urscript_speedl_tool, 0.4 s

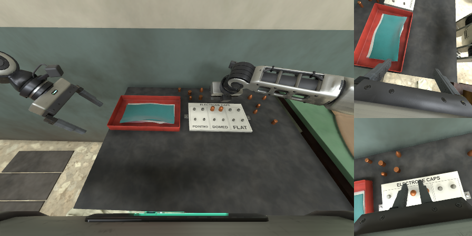R 187 377 418, 0 86 51, 100 0 1, 28. L -296 314 254, 57 82 -3, -6 0 -100, 109. Base. Head 0 52. Camera 460, 0 79 61, 100 0 0

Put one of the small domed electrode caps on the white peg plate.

speedl(in_tool([0.091, -0.166, 0.060, 0.10, 0.01, -0.15]), a=5) # right
rq_move(184) # right
speedl(in_tool([0.000, 0.000, 0.000, 0.00, 0.00, 0.00]), a=5) # left
rq_move(3) # left
set_base([0.000, 0.000, 0.000])
set_head([0.00, 0.00])
